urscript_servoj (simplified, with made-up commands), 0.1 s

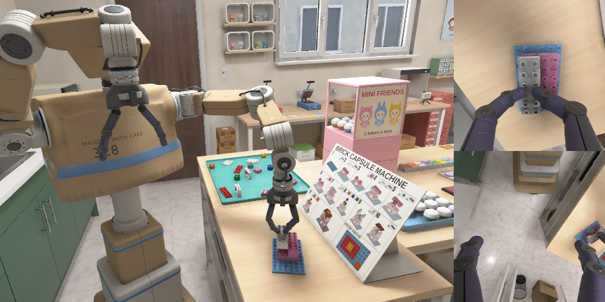R joints 148 -8 -113 72 -84 63 71, 342 -55 419, 0 0 -100, 0 100 0, 126, tips 0 -74 146, 0 74 147. L joints 97 30 -116 72 -70 12 -3, 467 321 87, 0 0 -100, 72 69 0, 6, tips 0 11 146, 0 -12 147. Torso joints 544. Base. Camera 1003 -282 629, -76 57 -33, 61 79 -4
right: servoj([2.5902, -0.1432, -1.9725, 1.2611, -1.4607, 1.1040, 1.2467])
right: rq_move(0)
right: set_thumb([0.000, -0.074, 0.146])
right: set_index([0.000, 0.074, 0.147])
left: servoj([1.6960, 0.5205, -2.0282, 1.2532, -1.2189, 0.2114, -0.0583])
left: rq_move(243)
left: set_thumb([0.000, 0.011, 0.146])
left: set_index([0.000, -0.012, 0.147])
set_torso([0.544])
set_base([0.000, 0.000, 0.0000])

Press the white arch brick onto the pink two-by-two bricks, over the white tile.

left: servoj([1.6667, 0.5114, -2.0345, 1.2253, -1.1953, 0.2048, -0.0704])
left: rq_move(255)
left: set_thumb([0.000, -0.004, 0.139])
left: set_index([0.000, 0.011, 0.135])
